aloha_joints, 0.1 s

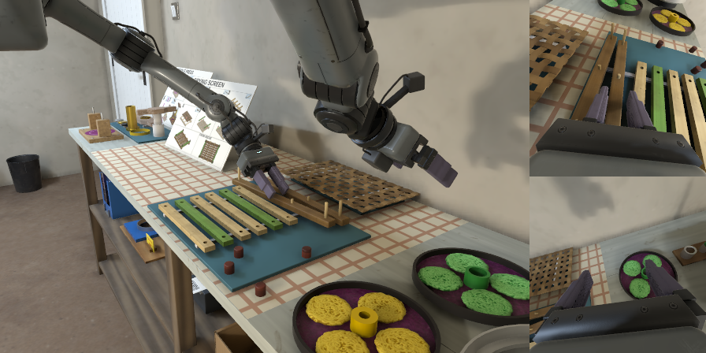R joints 89 69 -124 106 -3 -37 -74, 599 -396 209, 82 -6 -57, -8 -100 0, 94. L joints 58 23 -98 63 -19 22 -131, 552 -15 49, 12 -80 -58, -99 -16 1, 35. Torso joints 513. Base. Camera 50 -813 418, 48 81 -33, 86 -50 0
[1.018, 0.402, -1.712, 1.095, -0.331, 0.391, -2.293, 0.37, 1.557, 1.203, -2.168, 1.852, -0.057, -0.643, -1.287, 1.00, 0.513, 0.000, 0.000, 0.000]

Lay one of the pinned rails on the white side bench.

[0.996, 0.388, -1.714, 1.061, -0.308, 0.398, -2.305, 0.37, 1.557, 1.203, -2.168, 1.852, -0.056, -0.643, -1.287, 1.00, 0.513, 0.000, 0.000, 0.000]
